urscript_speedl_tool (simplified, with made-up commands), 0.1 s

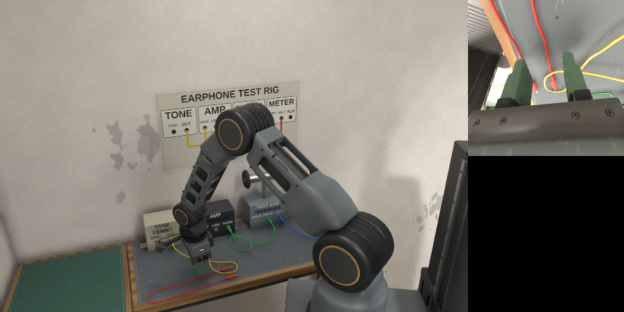R -120 694 865, 7 100 4, -41 -1 91, 40. Base. Camera 1526, -1 38 93, 100 3 0

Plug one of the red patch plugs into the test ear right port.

speedl(in_tool([0.003, 0.001, 0.053, 0.00, 0.00, 0.00]), a=5)
rq_move(208)
set_base([0.000, 0.000, 0.00])
